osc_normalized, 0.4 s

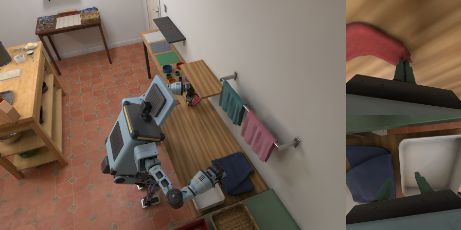R 477 -514 891, 14 0 -99, -97 -18 -14, 60. L 639 382 783, 0 0 -100, -72 -70 0, 3. Base. Camera 16 -1094 2349, 19 65 -73, 94 -33 -4

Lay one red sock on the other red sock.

[0.000, 0.000, 0.000, 0.000, 0.000, 0.000, -0.09, -0.155, -0.177, 0.092, 0.000, 0.000, 0.000, 0.99, 0.000, 0.000, 0.000]
